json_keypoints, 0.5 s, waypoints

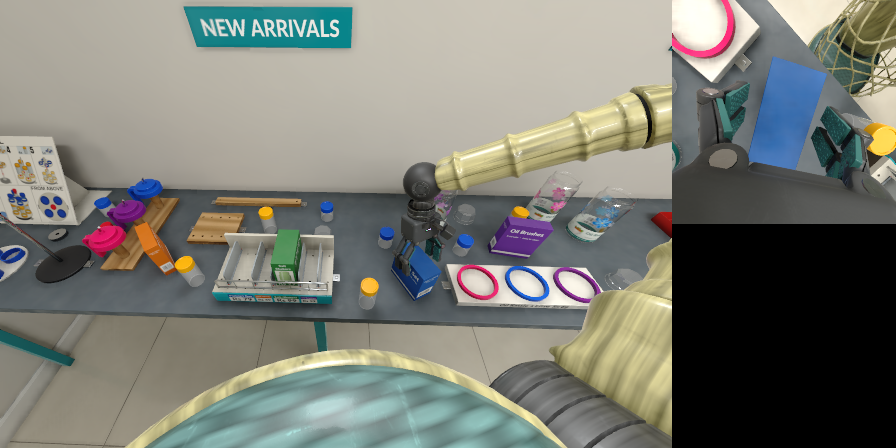R 455 -341 106, -28 -5 -96, -19 98 0, 90. Base. Camera 127 -22 682, 66 -18 -73, -26 -96 0
{"arm": {"points": [487.9, -334.7, 221.3, 465.0, -394.8, 106.0, 444.4, -286.4, 106.3]}, "base": [0.0, 0.0, 0.000]}

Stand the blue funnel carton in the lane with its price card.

{"arm": {"points": [487.1, -334.7, 220.9, 461.4, -378.3, 105.7, 446.5, -303.4, 105.9]}, "base": [0.2, 0.0, 0.000]}
